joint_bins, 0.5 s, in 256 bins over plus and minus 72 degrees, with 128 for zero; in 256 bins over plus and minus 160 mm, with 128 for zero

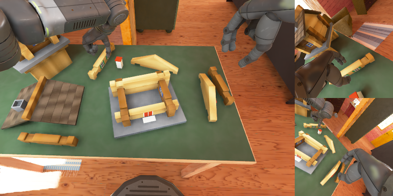R joints 148 59 -104 127 -84 74 -127, 419 -185 250, 0 0 -100, 96 27 0, 35, tips 15 22 124, 24 72 125, 6 72 125, -10 40 66, -22 39 60. L joints 111 16 -114 62 77 -95 119, 654 209 55, 0 0 -100, -25 -97 0, 48, tips 15 -16 124, 24 -78 125, 7 -78 125, -9 -40 66, -21 -39 59. Torso joints 171. Base. Camera 162 1 458, 55 2 -83, 2 -100 0

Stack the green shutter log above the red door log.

128 128 128 128 128 128 128 94 128 128 128 128 128 128 128 128 128 128 128 128 128 128 128 128 129 128 128 128 128 128 126 128 128 128 128 128 128 128 128 128 128 128 128 128 128 128 128 128 128 128
